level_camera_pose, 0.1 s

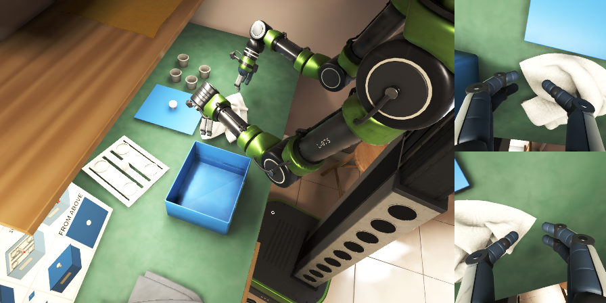R 138 862 972, -6 100 8, 53 -4 85, 38, tips 0 -28 145, 12 27 147, -12 27 147. L 4 872 730, 0 100 0, 18 0 98, 38, tips 0 28 145, 12 -27 147, -12 -27 147. Base. Camera 934, 7 81 58, 100 -9 0
R535715493494600508553496585038t500500500i500500500m500500500 L501718433500600500518500598038t500500500i500500500m500500500 B500500500

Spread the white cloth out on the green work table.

R534715493495600507561498579038 L501718433500600500516500599038t500501500
